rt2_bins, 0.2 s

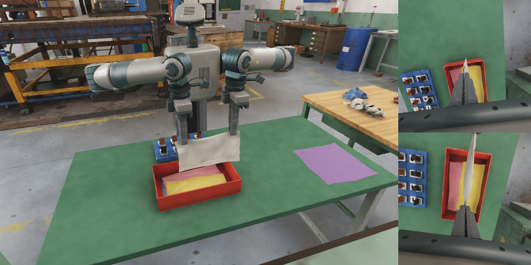R 666 -201 233, 0 1 -100, 100 -1 0, 2. L 665 -14 234, -1 0 -100, 100 -2 -1, 2. Base. Camera 1317 -321 653, -83 23 -51, 28 96 -3

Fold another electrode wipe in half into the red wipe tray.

0 139 106 126 128 128 128 252 138 106 125 128 128 128 250 128 128 128
